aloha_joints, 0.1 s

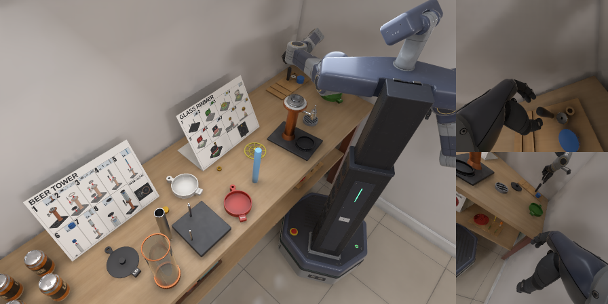R joints 95 32 -71 121 69 -102 -45, 339 -259 171, 0 0 -100, 57 82 0, 89, tips 15 -5 124, 24 99 125, 6 99 126, -10 40 66, -21 40 59. L joints 28 80 -95 40 49 -80 95, 662 389 136, 0 0 -100, -27 -96 0, 44, tips 15 -18 125, 24 -76 125, 7 -77 125, -10 -40 66, -21 -39 59. Torso joints 608. Base. Camera -1000 348 1196, 63 16 -76, 25 -97 0
[0.495, 1.399, -1.656, 0.707, 0.863, -1.394, 1.650, 0.45, 0.015, -0.018, 0.125, 0.024, -0.076, 0.125, 0.007, -0.077, 0.125, -0.010, -0.040, 0.066, -0.021, -0.039, 0.059, 1.652, 0.562, -1.232, 2.107, 1.211, -1.774, -0.778, 0.93, 0.015, -0.005, 0.124, 0.024, 0.099, 0.125, 0.006, 0.099, 0.126, -0.010, 0.040, 0.066, -0.021, 0.040, 0.059, 0.608, 0.000, 0.000, 0.000]

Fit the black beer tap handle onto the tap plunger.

[0.492, 1.362, -1.659, 0.678, 0.842, -1.361, 1.660, 0.46, 0.015, -0.018, 0.125, 0.024, -0.077, 0.125, 0.007, -0.077, 0.125, -0.010, -0.040, 0.066, -0.021, -0.039, 0.059, 1.652, 0.562, -1.232, 2.107, 1.211, -1.774, -0.778, 0.92, 0.015, -0.005, 0.124, 0.024, 0.099, 0.125, 0.006, 0.099, 0.126, -0.010, 0.040, 0.065, -0.021, 0.040, 0.059, 0.608, 0.000, 0.000, 0.000]
